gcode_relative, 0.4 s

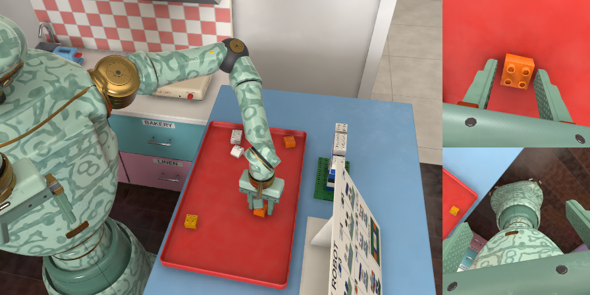R 404 -78 473, 0 0 -100, 0 -100 0, 110. L 382 423 29, 0 0 -100, -90 -43 0, 44. Base. Camera 828 -48 964, -54 42 -73, 66 75 -6

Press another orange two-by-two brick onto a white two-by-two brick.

T2 G91 G1 X-0.5 Y-0.4 Z-3.6
